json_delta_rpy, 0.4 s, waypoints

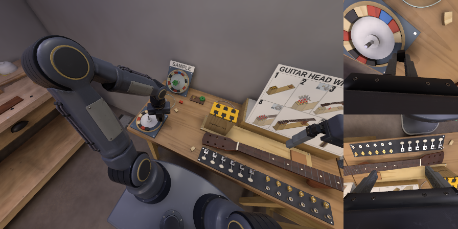R 297 -266 323, 0 0 -100, 0 100 0, 110. L 352 257 61, 0 -1 -100, 51 -86 1, 17. Base. Camera 36 32 649, 51 25 -82, 44 -90 0

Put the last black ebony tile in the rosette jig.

{"right": {"position": {"x": 0.3, "y": 0.1, "z": 0.0}}, "left": {"position": {"x": 2.7, "y": 14.0, "z": -9.3}, "rotation": {"roll": 0.5, "pitch": -0.1, "yaw": -8.1}, "grip": 0.00}, "base": {"forward": 0.0, "left": -0.2, "turn_left": 0.0}}
